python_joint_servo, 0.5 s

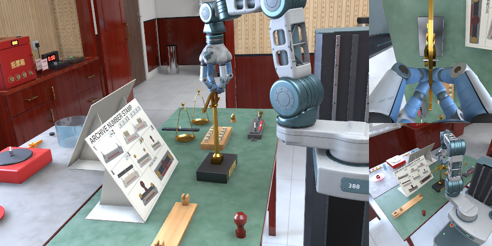R joints 101 26 3 101 1 76 12, -178 -430 1064, 0 0 -100, -77 -64 0, 6, tips 0 -12 155, 13 0 156, 0 13 156, -12 0 155. Torso joints 590. Base. Camera 1159 -172 1413, -91 -26 -33, -25 96 -7
arm.servo_j([1.769, 0.451, 0.056, 1.762, 0.013, 1.326, 0.218])
arm.gripper.move(0.006)
arm.move_thumb(0.000, -0.012, 0.155)
arm.move_index(0.013, 0.000, 0.156)
arm.move_middle(0.000, 0.013, 0.156)
arm.move_ring(-0.012, 0.000, 0.155)
torso.move(0.590)
base.move(0.000, 0.000, 0.000)

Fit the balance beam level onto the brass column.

arm.servo_j([1.764, 0.460, 0.061, 1.796, 0.008, 1.286, 0.218])
arm.gripper.move(0.000)
arm.move_thumb(0.000, 0.013, 0.138)
arm.move_index(-0.025, -0.002, 0.123)
arm.move_middle(0.000, -0.025, 0.123)
arm.move_ring(0.025, -0.002, 0.124)
